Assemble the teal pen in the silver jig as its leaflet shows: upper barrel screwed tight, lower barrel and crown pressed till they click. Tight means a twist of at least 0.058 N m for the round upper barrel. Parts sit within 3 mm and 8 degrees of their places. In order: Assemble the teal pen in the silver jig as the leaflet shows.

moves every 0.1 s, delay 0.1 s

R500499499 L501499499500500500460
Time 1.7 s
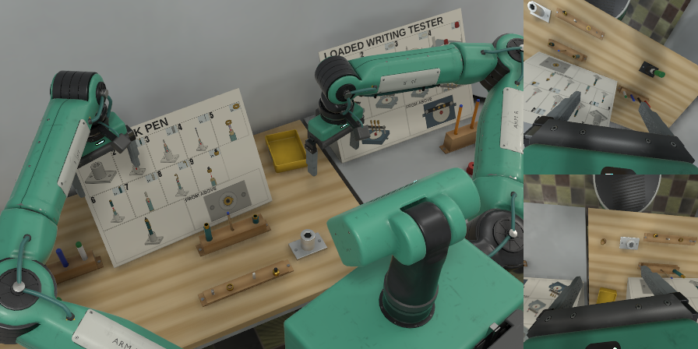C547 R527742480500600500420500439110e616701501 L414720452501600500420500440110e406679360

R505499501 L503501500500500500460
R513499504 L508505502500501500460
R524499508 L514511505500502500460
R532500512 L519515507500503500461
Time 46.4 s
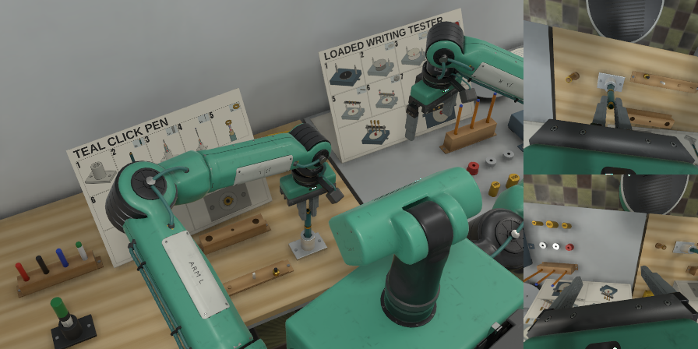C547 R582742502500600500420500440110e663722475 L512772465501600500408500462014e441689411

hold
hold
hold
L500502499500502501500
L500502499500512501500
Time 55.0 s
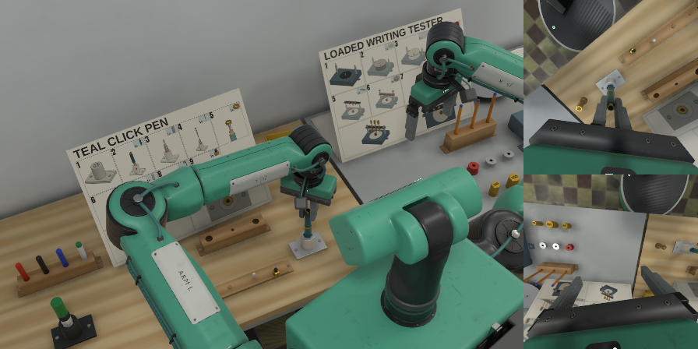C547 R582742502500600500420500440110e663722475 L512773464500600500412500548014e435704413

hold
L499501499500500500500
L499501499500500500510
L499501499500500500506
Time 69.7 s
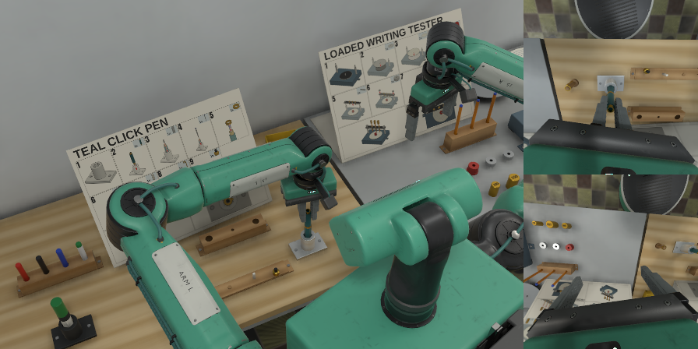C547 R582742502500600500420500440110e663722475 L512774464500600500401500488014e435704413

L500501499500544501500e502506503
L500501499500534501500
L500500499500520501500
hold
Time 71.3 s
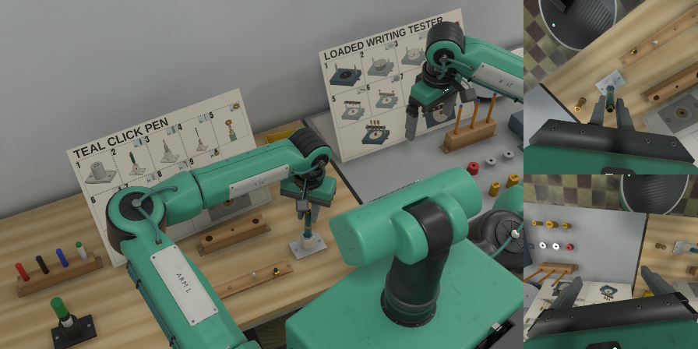C547 R582742502500600500420500440110e663722475 L512774464500600500402500520020e435706414

L500499499500446500500e506489501
L500499499501445500500
L500499498501445500500
L500499498501446500500
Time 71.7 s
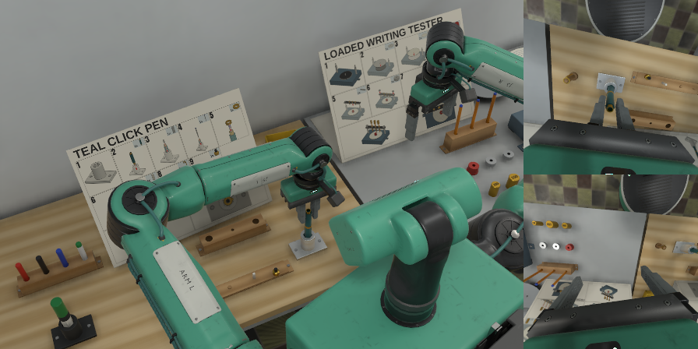C547 R582742502500600500420500440110e663722475 L512774465500600500412500453020e436703413

L499499498500444500500e504488499
L499499499501445499500
L500499499501446499500
L500499498501445500500e507486499
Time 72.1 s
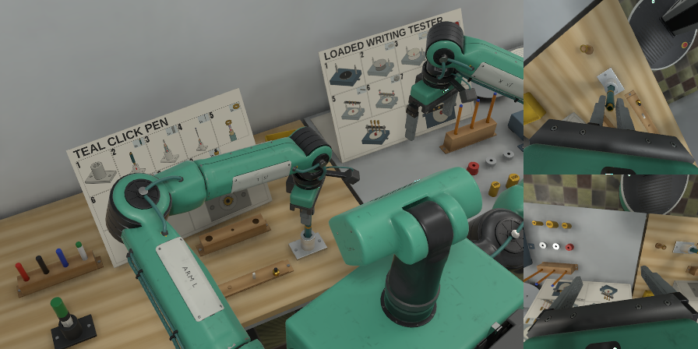C547 R582742502500600500420500440110e663722475 L512774464500600500485500401020e438697412

L500498499501446500500
L500499499500445500500
L500499499500446500500
L500499499501446500500e509484498
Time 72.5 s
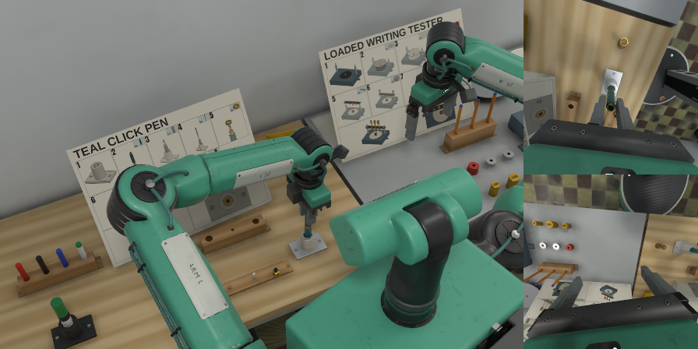C547 R582742502500600500420500440110e663722475 L512774465500600500561500421020e441691412

L500499498501445500500
L500499498501446500500
L500499498501445500500
L500499499501445500500e513482498
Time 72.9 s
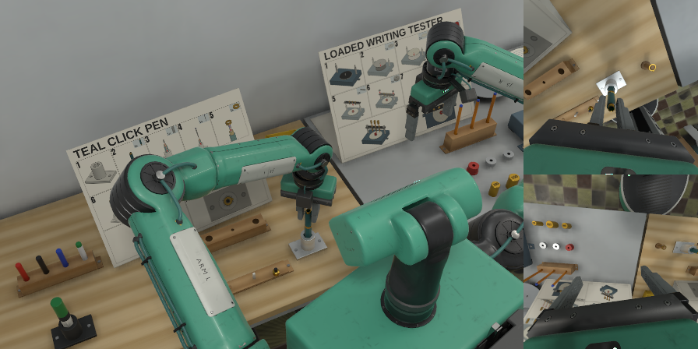C547 R582742502500600500420500440110e663722475 L512774464500600500599500490020e445683411

L500499499501445500500
L500499499501446499500e516481497
L500499498500446499500
L499499499500446500500
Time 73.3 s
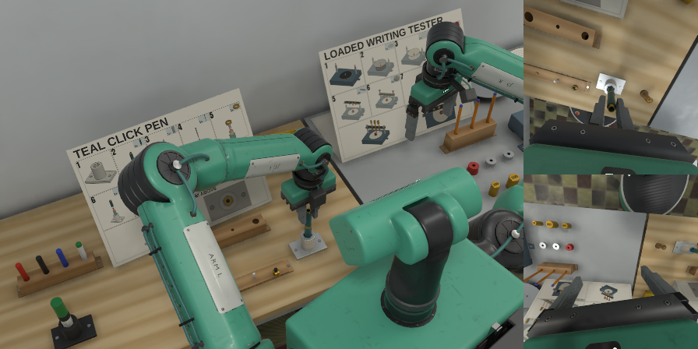C547 R582742502500600500420500440110e663722475 L512774464500600500576500565020e452674409

L499499499501454500500
L500499498501464500500
L500499498500480500500
hold
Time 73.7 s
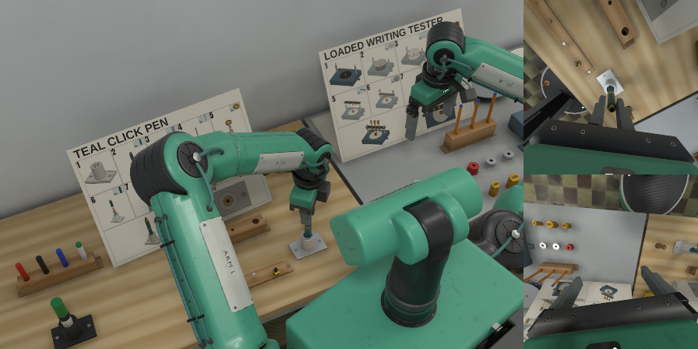C547 R582742502500600500420500440110e663722475 L512774464500600500534500594020e457669408

hold
hold
L500499499500500500494
hold
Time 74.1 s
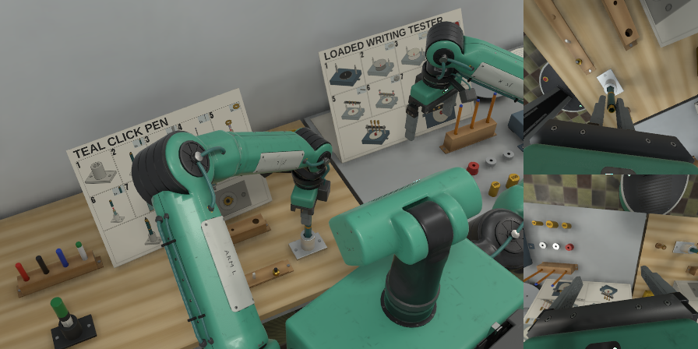C547 R582742502500600500420500440110e663722475 L512774465500600500531500595018e457669408

hold
L500499498500500500495
hold
L500499498500500500495
hold
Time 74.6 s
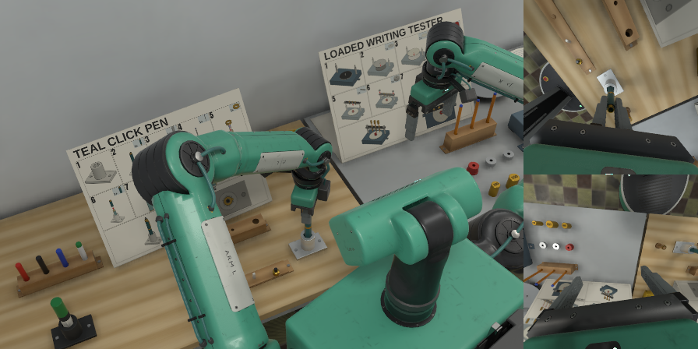C547 R582742502500600500420500440110e663722475 L512774465500600500531500595014e457669408

hold
L500500499
L500501499500503500500
L500501498500514500500
L500501498500526500500
L500501499500539500500
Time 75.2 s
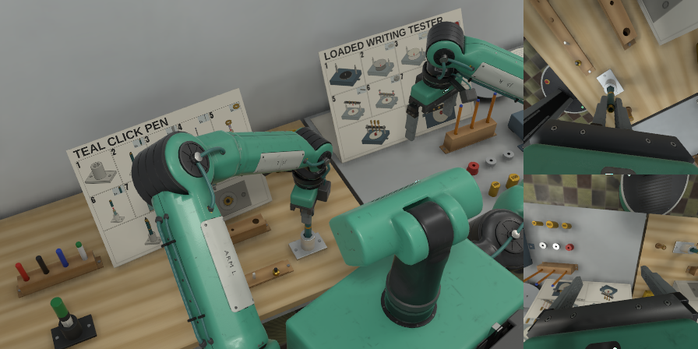C547 R582742502500600500420500440110e663722475 L512774464499600500544500590014e455671408

L499501499500548499500
L499501499499552499500
L500501498499553500500
L500501498500554500500e487520505
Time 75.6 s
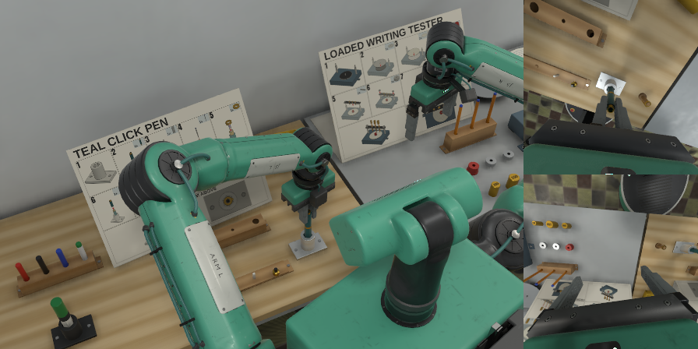C547 R582742502500600500420500440110e663722475 L512774465500600500587500549014e449677409

L500501498500554500500
L499501498499553500500
L499501499499554500500
L499501499499554500500
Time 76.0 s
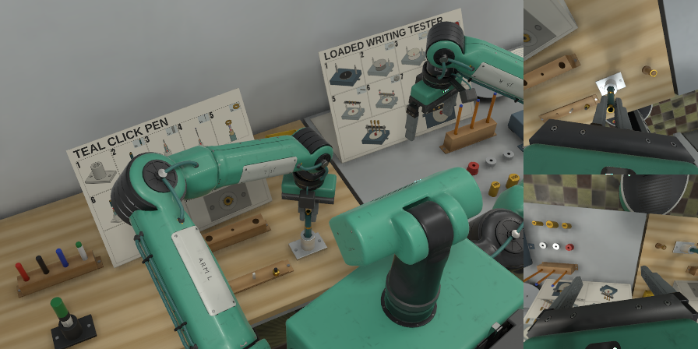C547 R582742502500600500420500440110e663722475 L513774464500600500596500473014e444685411

L499501499500553500500e493516503
L499501499500554500500
L499501499500554500500
L499501499500553500500
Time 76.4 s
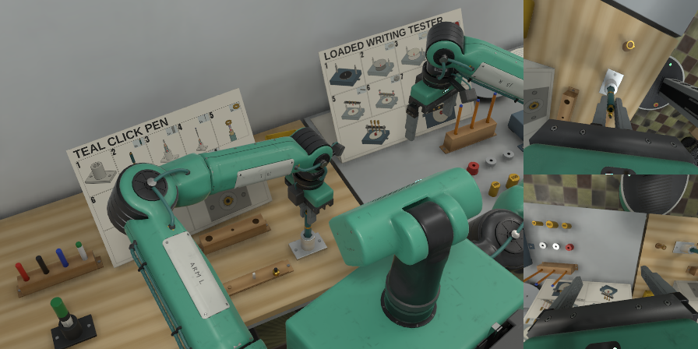C547 R582742502500600500420500440110e663722475 L513774464500600500539500408014e439693412

L499501499500553500500
L499501499500554501500e497513503
L499501499500555501500
L499501499500555500500
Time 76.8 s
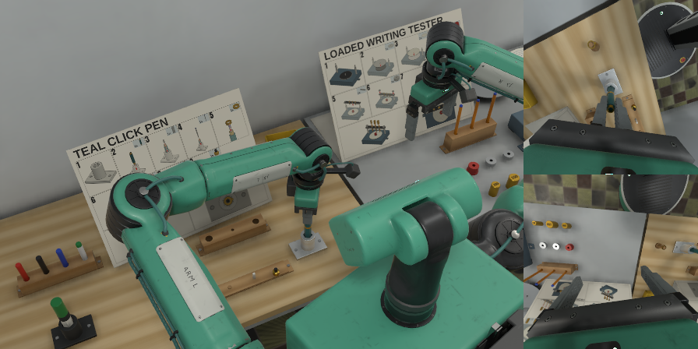C547 R582742502500600500420500440110e663722475 L512774464500600500463500407014e437699413

L499500499499553500500
L499500499500553500500e498511502
L500500499500554500500
L500500499500554500500
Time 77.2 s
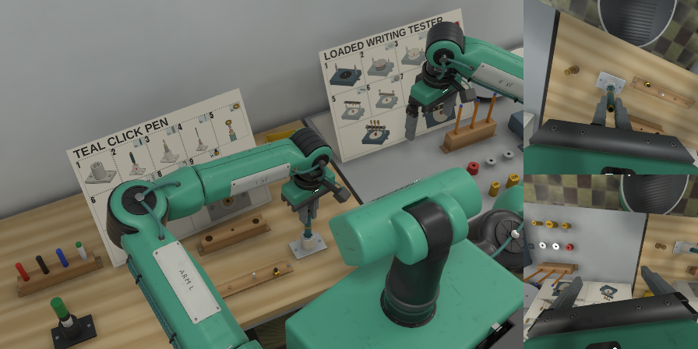C547 R582742502500600500420500440110e663722475 L512774464500600500408500461015e436704413

L500500499500552501500
L500500499499545501500
L500500498499535501500
L499500498500526500500
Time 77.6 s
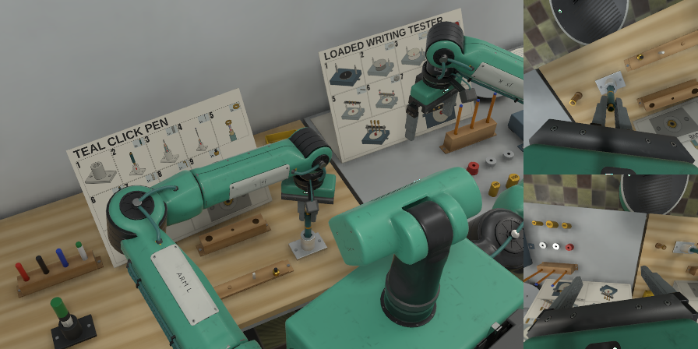C547 R582742502500600500420500440110e663722475 L512774465500600500405500530014e435708414

L499500498500518500500
L499500499500512500500
L499500499500509501500
hold
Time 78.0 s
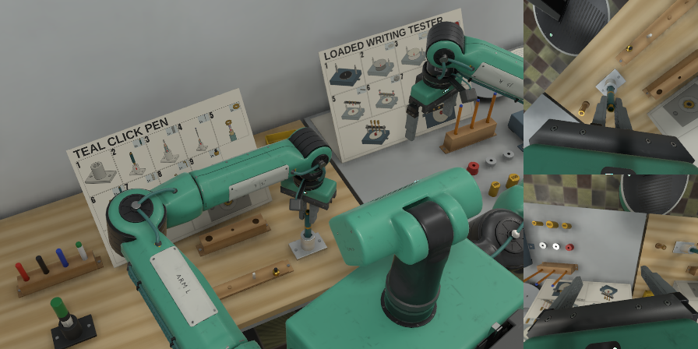C547 R582742502500600500420500440110e663722475 L512774464500600500415500552014e435709414

hold
L500500499500488500500e502495500
L500500499501478500500
L500500499501483500500
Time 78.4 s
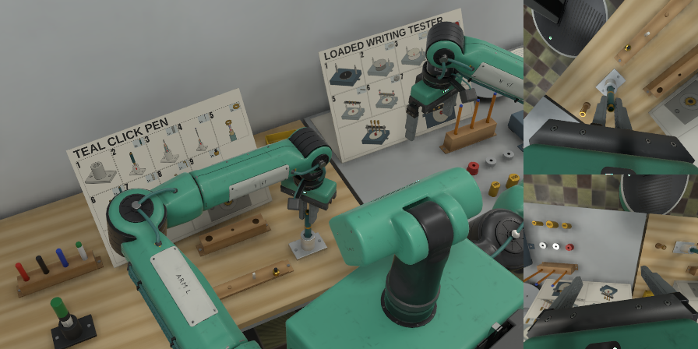C547 R582742502500600500420500440110e663722476 L512774464500600499411500545014e435707414

hold
L499500499500498500500
L499500499500499500514
hold
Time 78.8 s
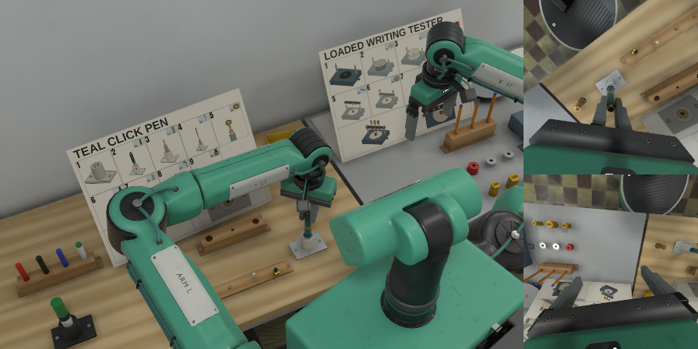C547 R582742502500600500420500440110e663722476 L512774464500600500407500536016e435707414

hold
hold
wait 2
L500492498500500500494
L500485498
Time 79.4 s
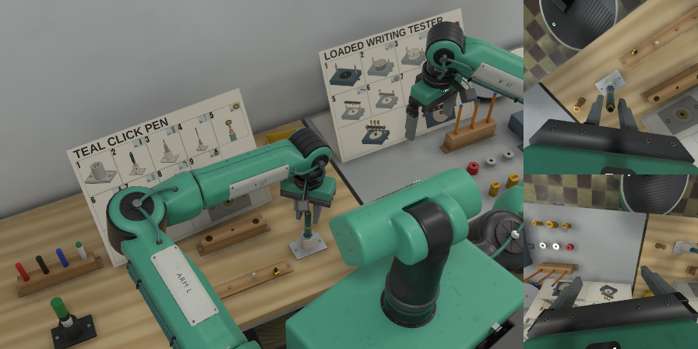C547 R582742502500600500420500440110e663722475 L512774464500600500407500535028e435707414

L500478498500499500500
L497475497500496500500
L485482489501490500500
L472494480500485500500
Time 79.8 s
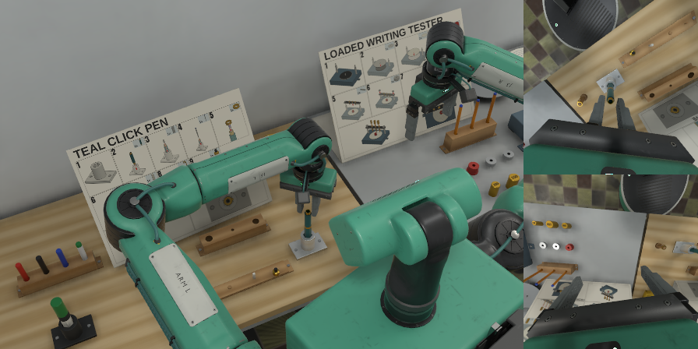C547 R582742502500600500420500440110e663722475 L511765464500600500405500531022e433702411

L465507475500482500500
L465516475500481500500
L468522477500481500500e474506477
L470524478500482500500
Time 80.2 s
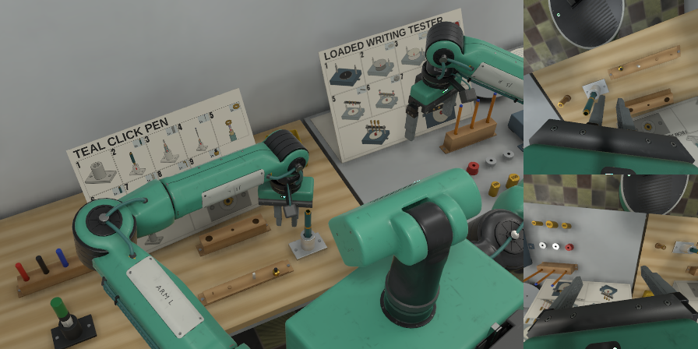C547 R582742502500600500420500439110e663722475 L497770454500600500400500505022e420703400

L473526479500483500500
L474527481500483500500
L478527484500484500500
L483524488500487500500
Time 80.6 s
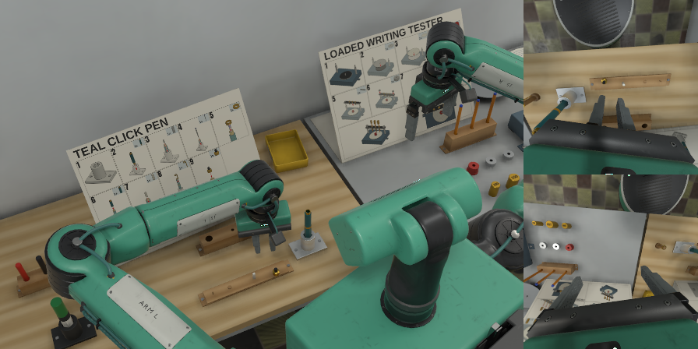C547 R582742502500600500420500440110e663722475 L486780447500600500402500482022e412707393

L489521491500489500500
L492518494500491501500
L496513496500494500500
L498509497500496500500
